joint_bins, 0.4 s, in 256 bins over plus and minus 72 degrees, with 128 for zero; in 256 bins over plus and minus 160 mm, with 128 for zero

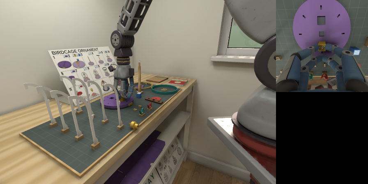R joints 44 34 110 1 36 80, 673 -367 855, 1 0 -100, -58 -81 -1, 13, tips 18 -14 145, 18 15 145, -18 5 145, -18 -4 145. Torso joints 378. Base. Camera 641 311 1105, -4 -94 -33, -100 5 -2

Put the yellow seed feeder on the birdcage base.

128 128 128 128 128 128 0 128 128 128 128 128 128 128 128 128 128 128 128 128 128 128 128
